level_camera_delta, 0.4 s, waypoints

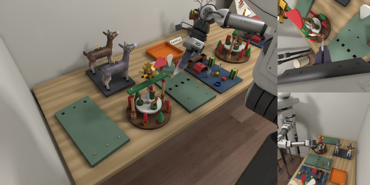R 161 507 718, -45 82 -34, -4 36 93, 3. Base. Camera 679, -3 67 74, 100 4 0

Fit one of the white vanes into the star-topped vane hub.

R515476449473533528497 B500500500
